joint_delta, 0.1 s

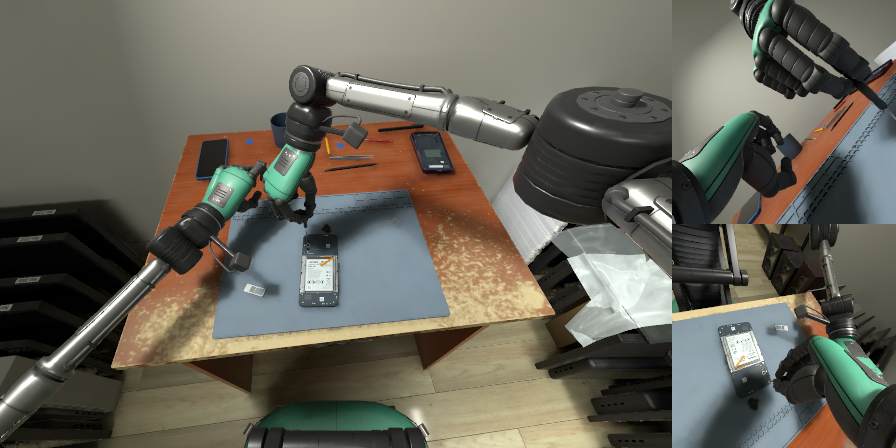R joints 92 6 -94 62 115 -81 -77, 480 62 845, 3 -19 -98, -65 75 -16, 0, tips 16 37 124, 21 50 122, 4 48 119, -9 33 67, -19 34 62. L joints 10 39 -23 106 -14 -4 41, 578 161 825, 73 -24 -63, -54 37 -76, 10, tips 17 -29 107, 18 -65 108, 7 -44 74, -10 -41 65, -21 -40 59. Torso joints 216. Base. Head 0 44. Camera 149 0 1257, 60 0 -80, 0 -100 0

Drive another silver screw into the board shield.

R498526502537491541580500t500507498i500497499m500498499r500499501l500500500 L500500500500500500500499i500500500m500500500r500500500l500500500 B500500500 E500500
